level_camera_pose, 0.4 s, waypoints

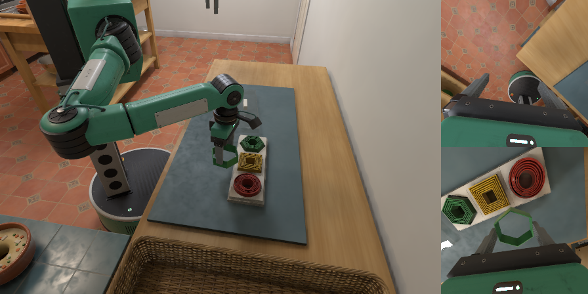R 14 543 598, -1 100 -1, -38 -1 -92, 77. L -48 368 1557, 0 100 0, 39 0 -92, 110. Base. Camera 1448, 0 66 75, 100 0 0
R503636399499600499462499408077 L488592639500600500539500408110 B500500500

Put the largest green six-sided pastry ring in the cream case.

R525638424500600499479499402071
